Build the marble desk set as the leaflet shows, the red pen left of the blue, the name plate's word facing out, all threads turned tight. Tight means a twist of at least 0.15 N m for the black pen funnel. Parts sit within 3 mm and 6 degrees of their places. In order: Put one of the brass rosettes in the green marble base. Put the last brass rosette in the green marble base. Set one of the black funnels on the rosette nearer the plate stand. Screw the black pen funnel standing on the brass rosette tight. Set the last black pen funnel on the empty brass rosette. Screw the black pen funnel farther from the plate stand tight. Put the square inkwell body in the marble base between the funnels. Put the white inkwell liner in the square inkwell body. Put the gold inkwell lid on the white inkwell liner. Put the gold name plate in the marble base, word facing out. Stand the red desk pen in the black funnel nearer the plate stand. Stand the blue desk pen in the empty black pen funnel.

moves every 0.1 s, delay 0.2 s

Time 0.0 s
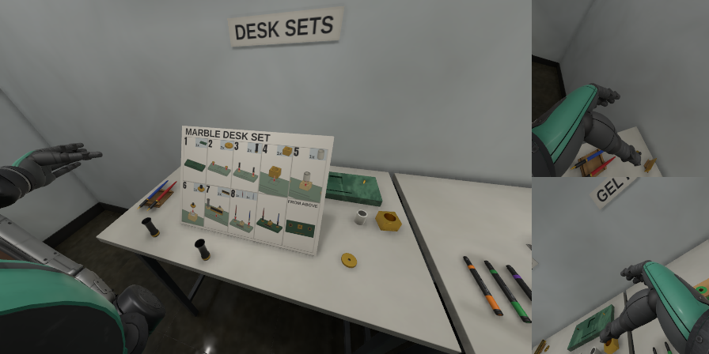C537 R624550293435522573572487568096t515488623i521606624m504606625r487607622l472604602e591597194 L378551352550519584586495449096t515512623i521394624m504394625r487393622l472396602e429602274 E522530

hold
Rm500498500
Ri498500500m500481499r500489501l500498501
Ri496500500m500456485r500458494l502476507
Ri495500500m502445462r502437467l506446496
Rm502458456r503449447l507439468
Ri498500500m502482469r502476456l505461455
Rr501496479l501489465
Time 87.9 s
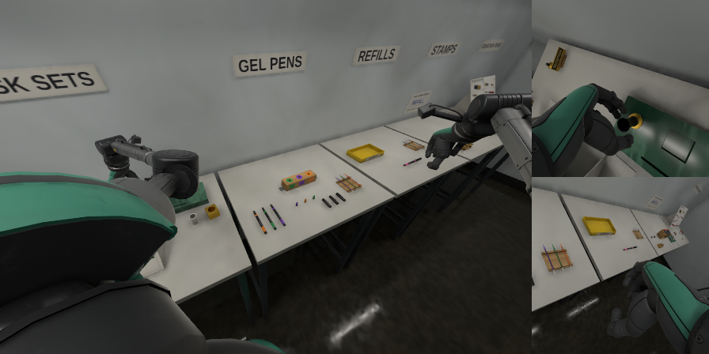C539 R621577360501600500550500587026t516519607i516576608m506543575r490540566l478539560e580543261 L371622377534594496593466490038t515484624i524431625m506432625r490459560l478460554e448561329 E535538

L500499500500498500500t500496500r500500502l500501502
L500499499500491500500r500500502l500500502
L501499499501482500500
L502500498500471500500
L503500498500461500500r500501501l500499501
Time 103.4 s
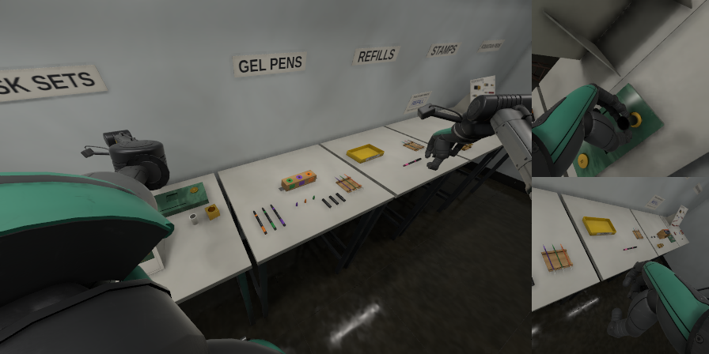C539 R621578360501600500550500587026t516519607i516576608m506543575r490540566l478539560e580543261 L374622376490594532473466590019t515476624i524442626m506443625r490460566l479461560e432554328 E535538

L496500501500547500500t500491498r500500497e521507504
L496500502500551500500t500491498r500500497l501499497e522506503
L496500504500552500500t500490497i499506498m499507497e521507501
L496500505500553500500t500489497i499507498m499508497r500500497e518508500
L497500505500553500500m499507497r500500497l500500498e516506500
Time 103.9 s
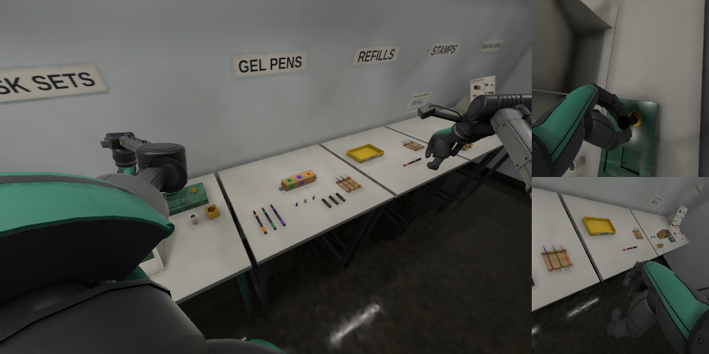C539 R621578360501600500550500587026t516519607i516576608m506543575r490540566l478539560e580543261 L373622376518594529547466581017t515474624i524441625m507442626r490460562l479460555e442557330 E535538

L499500506501553500500m500508497l500500498
L500500506501553500500r500499497l500500498
L501500507501552500500
L502500507501552500500
L503500507501553500500m500507497r499499499l500499499e497496502
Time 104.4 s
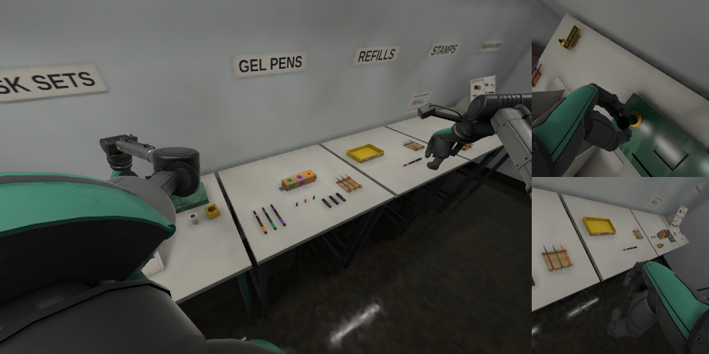C539 R621577360501600500550500587026t516519607i516576608m506543575r490540566l478539560e580543261 L372622377534594501594466505017t515474624i524442625m506442626r491460558l479460552e449560330 E535538

L504500506500553499500e493494501
L505500505500553499500e490495500
L506500505500553499500t500488497i499505498r500498499l500499499
L506500504500553499500
L507500502500552498500
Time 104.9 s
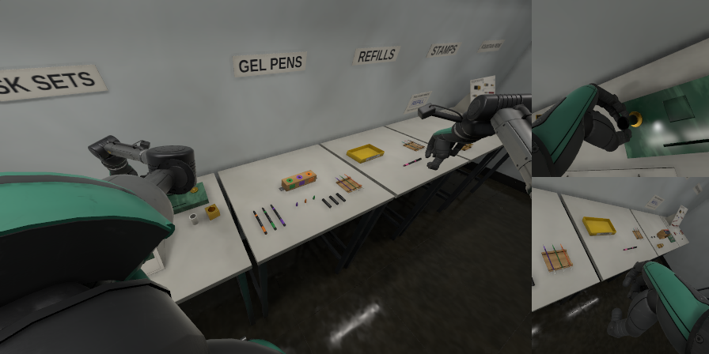C539 R621577360501600500550500587026t516519607i516576608m506543575r490540566l478539560e580543261 L372622378519594472556466425017t515474624i524442625m506443626r490458556l478459551e447559330 E535538

L507500501500552498500t500489498i499504499
L507500500500553498500m500506497e480497497
L507500499500553498500t501487497m500506497e480496496
L506500498500552499500e479499495
L505500497499551499500e480499493
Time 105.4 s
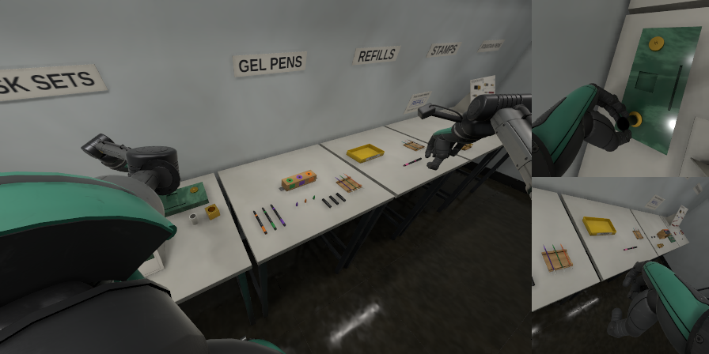C539 R621577360501600500550500587026t516519607i516576608m506543575r490540566l478539560e580543261 L373622378487594468468466412017t514475625i524443625m506443625r490457556l478458551e438558328 E535538

L504500496499547499500e481498494
L503500496499541499500
L502500497499531499500
L502500498500521500500t500491498i499502499m500503499
L501499498500511500500t500498500i500501500m500501500
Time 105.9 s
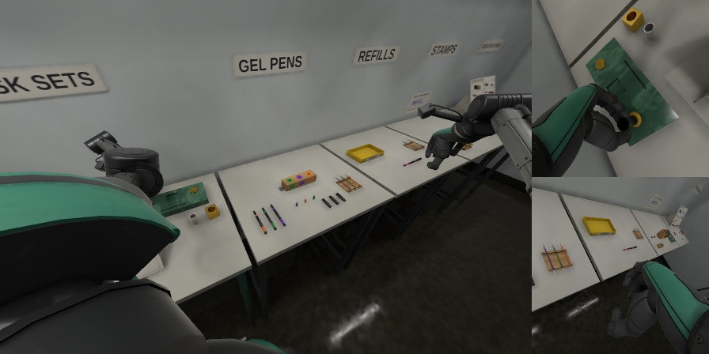C539 R621577360501600500550500587026t516519607i516576608m506543575r490540566l478539560e580543261 L374622378468594488412466467017t514476625i524444625m506444625r490457556l478458551e428557325 E535538

Lt500501500i500499500m500499500
Lt500501500i500498500m500498500
Lt500501500i500497500m500497500
L500500500500500500500t500502500i500497500m500496500
Lt500505499i500490500m500490500r500501502l500501501
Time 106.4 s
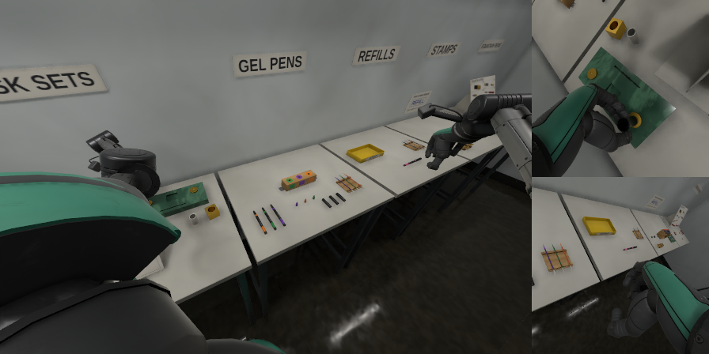C539 R621578360501600500550500587026t516519607i516576608m506543575r490540566l478539560e580543261 L374622378467594493408466481021t514478625i524442625m506443625r490457556l478458551e426557324 E535538

Lt501506499i500489500m500488500r500503503l501502505
Lt501502499i500490500r500501505l500501504
Lt501498500r500501503l501502504
Lt500495500r500499505l500501504
Lr500501505l501501504
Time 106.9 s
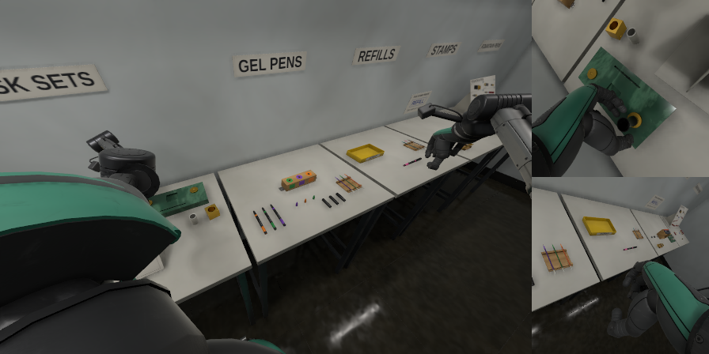C539 R621578360501600500550500587026t516519607i516576608m506543575r490540566l478539560e580543261 L374622378467594493408466481038t515483624i524430625m506430625r490459560l478460555e426557324 E535538

L500499500500495500500r500501505
L499499500500487500500
L497499501500476500500l500500501
L496499500500465501500
L496499500500456501500
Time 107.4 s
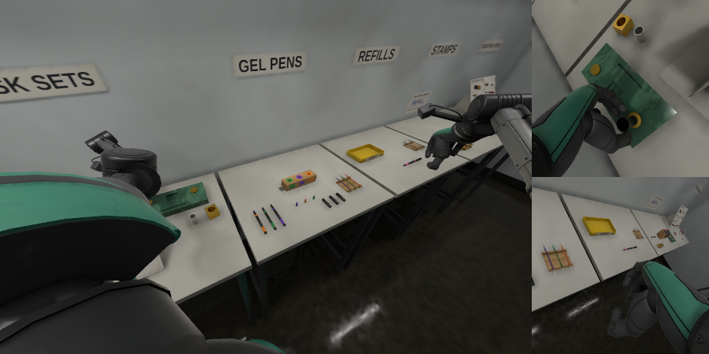C539 R621578360501600500550500587026t516519607i516576608m506543575r490540566l478539560e580543261 L374622378468594488411466468035t515478624i524429625m506429625r490460566l479461559e427557325 E535538

L497499502501450500500e519498508
L497499503501447500500t500499500
L496500502500447501500
L496499501500446501500
L496499500501446501500
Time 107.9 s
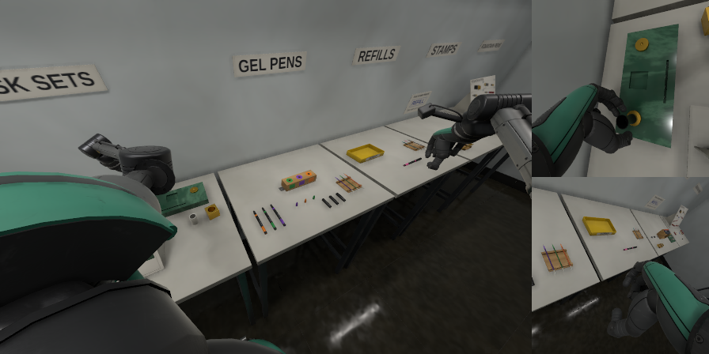C539 R621578360501600500550500587026t516519607i516576608m506543575r490540566l478539560e580543261 L373622377489594468469466411034t515478624i524429625m506429625r490460566l479461560e434557327 E535538

L496499499500446501500e520500504
L496499498500446500500e517499503
L497499498500446500500e515502501
L497499497500446501500
L498500497500446501500
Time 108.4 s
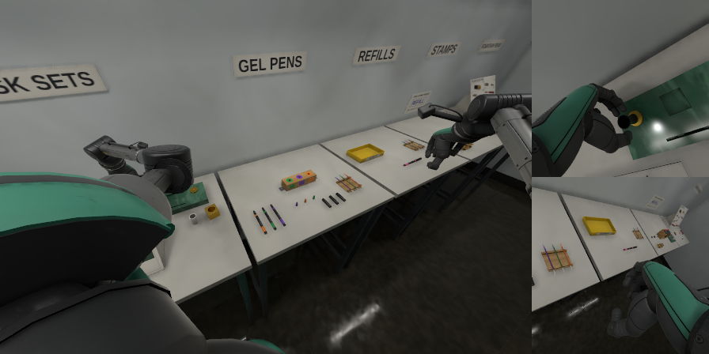C539 R621577360501600500550500587026t516519607i516576608m506543575r490540566l478539560e580543261 L372622377522594474559465427034t515478624i524429625m506429625r490460566l479461560e445558330 E535538

L499500496500446500500
L500500496500446500500e501498501
L499500496500446500500
L501500496501448500500t500496500i500504500m500505500
L501499496500452501500
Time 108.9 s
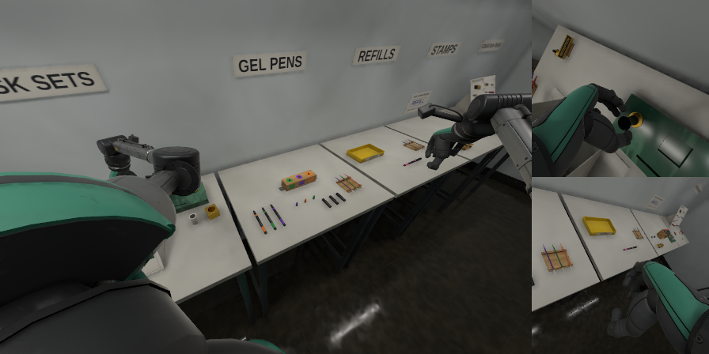C539 R621577360501600500550500587026t516519607i516576608m506543575r490540566l478539560e580543261 L372622376534594504593466513034t515478624i524429625m506429625r490460566l479461560e449559330 E535538

L501499497500460500500t500501500i500504500m500505500
L500500498500470500500t501502500i500504500m500505500
L500500499500481500500i500504500m500505500
Li500504500m500505500
Li500504500m500505500
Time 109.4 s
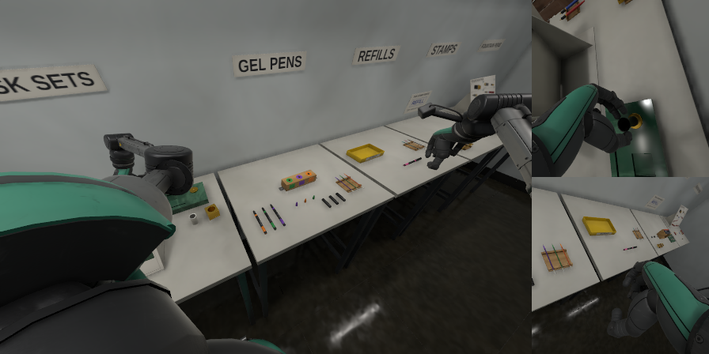C539 R621577360501600500550500587026t516519607i516576608m506543575r490540566l478539560e580543261 L372622376522594526561466572028t514478624i524434625m506436625r490460566l479461560e445558329 E535538

Li500504500m500505500
Li500504500m500505500
Li500504500m500505500
Li500504500m500505500
Li500505500m500501500
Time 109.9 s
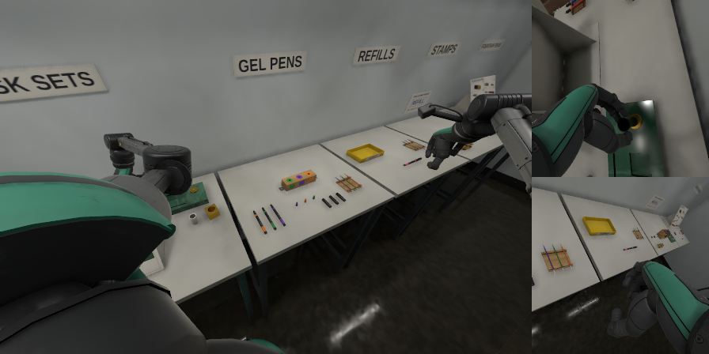C539 R621577360501600500550500587026t516519607i516576608m506543575r490540566l478539560e580543261 L372621376521594527558466574022t515479624i524440625m506444625r490460566l479461560e444558329 E535538

Li500505500
Li500505500
Lt500497500i500503500m500502499
Lt501492499i499502499m500504498r500500499l500500499
Lt501488498i498503498m500506497r500500497l501500498
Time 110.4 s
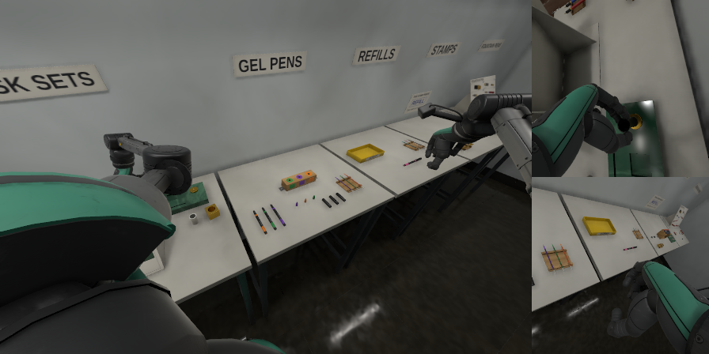C539 R621577360501600500550500587026t516519607i516576608m506543575r490540566l478539560e580543261 L372621376521594527558466574019t515479624i524446626m506445626r490460566l479461560e444558329 E535538

Lt501487498i498505498m500507497l501500497
Lt501491499i499503499m499506498r500500497
Lr500500497l501500497
L500500501500502500500i499504498m499506497r500500497
L500500501500509500500r500500497l500500498
L499500502500519500500t500492498r500500497l500499498e506499501
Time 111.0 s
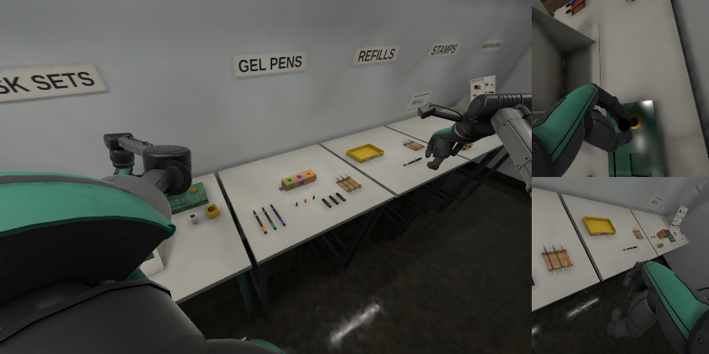C539 R621577360501600500550500587026t516519607i516576608m506543575r490540566l478539560e580543261 L372621376521594527558466574017t515477625i523446626m506445626r490460562l479461556e444558330 E535538

L499500503500531500500
L499500505500540499500
L500500505500548499500t499490498m500506497r499499498l500499498
L501500505500553500500t499490498i499506498m500507497
L501500505500554500500t499489498e504498501
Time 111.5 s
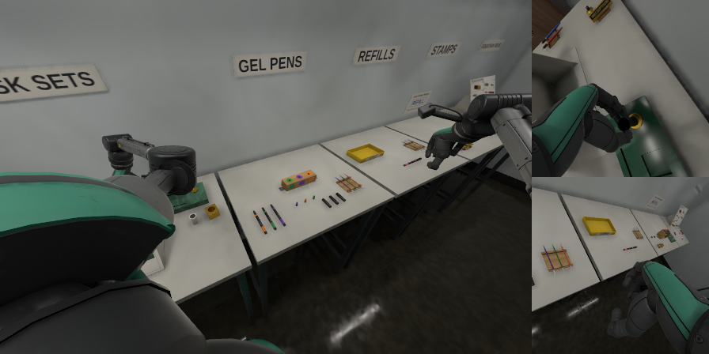C539 R621577360501600500550500587026t516519607i516576608m506543575r490540566l478539560e580543261 L371621376531594515584466542017t516476624i523445625m506445626r491460559l479460553e447559330 E535538

L502500505500554500500m500508496r500499499l500499499e500495501
L503500504500554500500r500498499
L504501503500555499500
L505501502500555499500
L505501501500554499500
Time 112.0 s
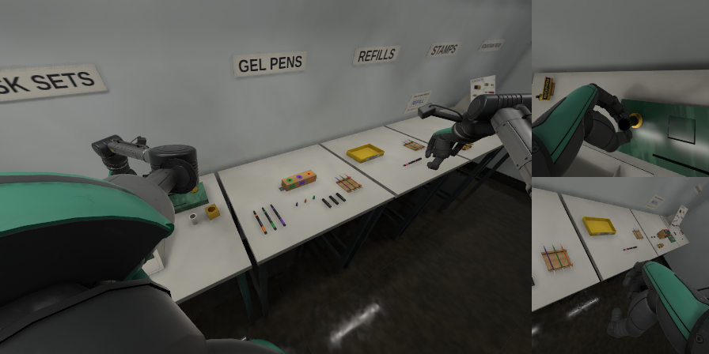C539 R621577360501600500550500587026t516519607i516576608m506543575r490540566l478539560e580543261 L372621378529594482581466452016t515476624i524445626m506444626r490459556l478459551e448558330 E535538

L505501500500554499500e484497498
L505501498500555499500e482497497
L505501497500555499500e480499496
L504501496499554499500e479499494
L504501495499554499500e478500494
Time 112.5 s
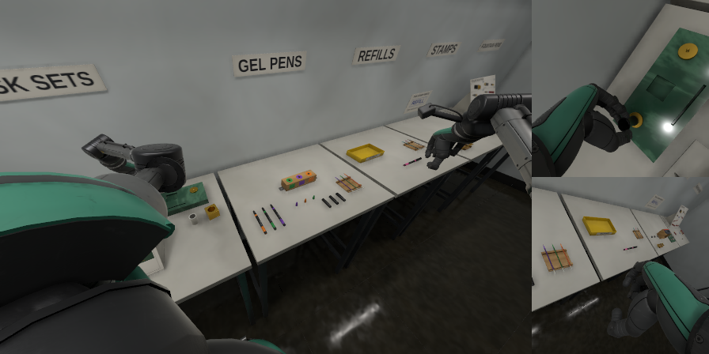C539 R621578360500600500550500587026t516519607i516576608m506543575r490540566l478539560e580543261 L372621378499594466500466406016t515476624i524445625m507444626r490458556l478459551e440557329 E535538

L502501494499553499500e478500493
L501501494499550499500t498489498i499505498e479500493
L500501494499544499500e482499493
L499501494499533499500
L498501495499523500500t499492498i499503499m499505498
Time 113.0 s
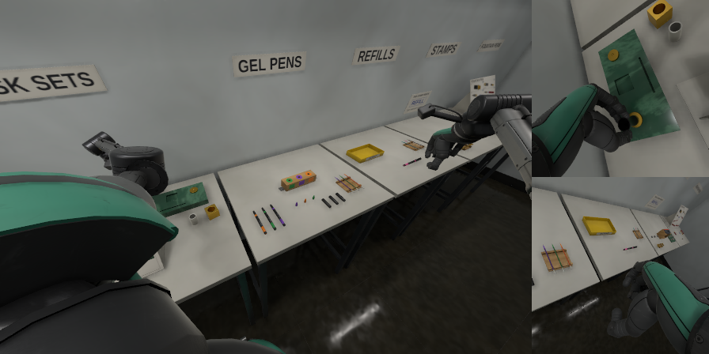C539 R621578360500600500550500587026t516519607i516576608m506543575r490540566l478539560e579543261 L374621378471594482422466448016t515476624i524445625m507444626r490458556l478459551e429557326 E535538

L497501497499513500500t500498500i500501500m500502500
Lt500501500i500499500m500499500
L497501498t500502500i500499500m500498500
Lt500502500i500498500m500498500
Lt500503500i500498500m500498500
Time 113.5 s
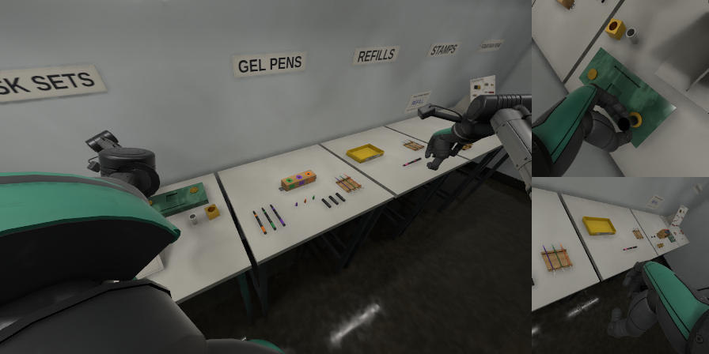C539 R621578360500600500550500587026t516519607i516576608m506543575r490540566l478539560e579543261 L374621378467594494408466481018t515477625i524444626m506444626r490458556l478459551e426557325 E535538

L499500498499500500500t500505500i500492500m500492500r500501502l500501501
Lt500506500i501485499m500484499r500501504l500501503
Lt500502500i499486499m500485499l500501503
Lt500498500i499493500m500493500r500501506l501501506
L500500500t500496500i499499500m500500501r500501505l500500504
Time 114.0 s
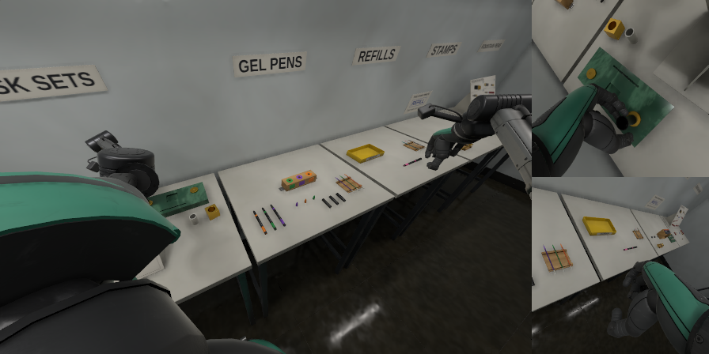C539 R621578360501600500550500587026t516519607i516576608m506543575r490540566l478539560e580543261 L374622377466594494408466482032t515482625i524435626m506434626r490459558l478459552e426557324 E535538

Lt500496500m500502500r500501505l500500503
L500500500500497500500i500501500r500500502l500500502
L500499501500489500500r500500502
L500499502500479500500t500499500
L499500503500468500500
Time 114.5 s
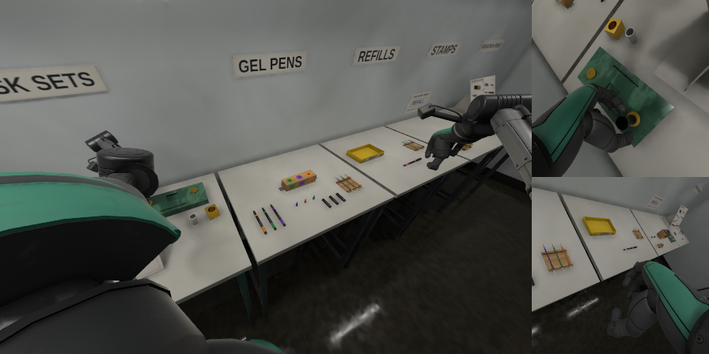C539 R621578360501600500550500587026t516519607i516576608m506543575r490540566l478539560e580543261 L374622377467594493408466480036t515479625i524428625m506428625r490460565l478460558e425557324 E535538

L499500503501460500500l501501501
L498500503501454501500e519500509
L497499503500450501500
L497499502500448500500
L496499501500448500500
